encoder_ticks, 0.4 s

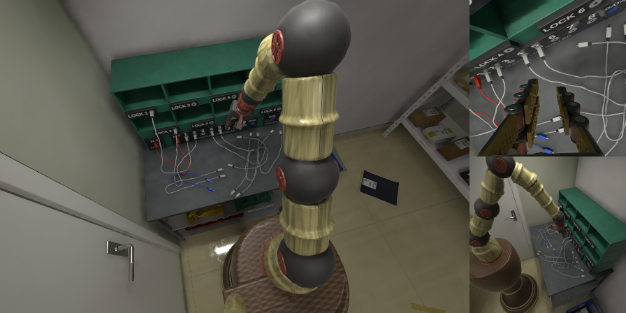R joints 3 38 -11 122 44 19 -22, 643 28 1049, 30 21 -93, -32 -89 -31, 25. Torso joints 350. Base. Camera 44 174 1824, 48 -13 -87, -26 -97 0
2086,2476,1918,3438,2547,2266,1801,25,350,0,0,2048

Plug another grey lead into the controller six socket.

2105,2463,1916,3422,2289,2323,2005,25,350,0,0,2048
